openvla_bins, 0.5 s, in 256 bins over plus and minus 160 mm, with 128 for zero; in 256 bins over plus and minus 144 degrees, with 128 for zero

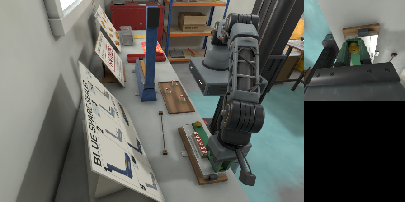R 204 186 512, -4 80 60, -98 10 -19, 23. Base. Camera 511, 3 -79 -61

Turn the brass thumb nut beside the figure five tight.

128 128 128 128 128 128 93 128 128 128
